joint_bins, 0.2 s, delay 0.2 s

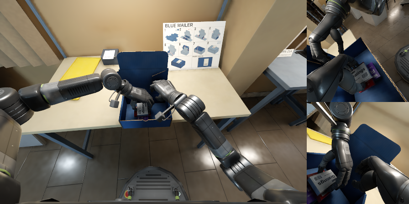R joints 25 18 -35 125 11 -61 19, 477 -8 908, 46 28 -84, 72 44 54, 25, tips 15 27 125, 21 67 125, 4 68 125, -13 66 122, -27 69 109. L joints 79 40 -88 102 95 -51 -31, 436 56 840, 0 -1 -100, -7 100 -1, 50, tips 15 -14 124, 21 -78 125, 4 -78 125, -13 -78 122, -27 -89 109. Torso joints 255. Base. Head 0 49. Camera 105 1 1336, 60 0 -80, 0 -100 0

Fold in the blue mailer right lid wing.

126 135 132 131 140 134 126 66 128 128 128 128 128 128 128 128 128 128 129 128 128 128 128 128 128 128 129 128 128 129 92 128 135 129 127 123 129 128 127 129 128 128 128 128 128 128 128 128 128 128 128 128
